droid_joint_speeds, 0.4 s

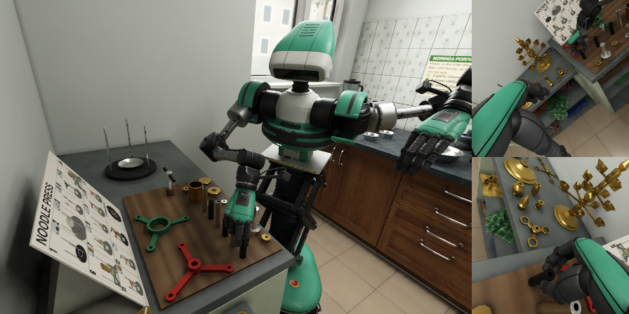R joints 62 9 -60 87 27 -79 41, 554 84 74, 0 0 -100, 94 35 0, 12, tips 15 34 124, 23 61 125, 6 61 125, -10 40 62, -21 40 56. L joints 79 123 -48 121 128 -72 -25, 322 412 321, 1 0 -100, -87 50 -1, 96, tips 15 12 123, 21 -106 124, 4 -106 125, -13 -107 122, -28 -104 102. Torso joints 232. Base. Camera 1003 339 539, -77 -51 -39, -57 82 5

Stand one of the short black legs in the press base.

[0.13, -0.03, 0.10, 0.06, 0.09, -0.19, -0.03, 1.00, -0.002, -0.009, 0.003, 0.002, 0.002, 0.002, 0.000, 0.000, 0.000, 0.000, 0.000, -0.004, -0.002, 0.000, -0.007, 0.00, 0.00, 0.00, 0.00, 0.00, 0.00, 0.00, 0.00, 0.000, 0.000, 0.000, 0.000, 0.000, 0.000, 0.000, 0.000, 0.000, 0.000, 0.000, 0.000, 0.000, 0.000, 0.000, 0.000, 0.000, 0.000, 0.000]
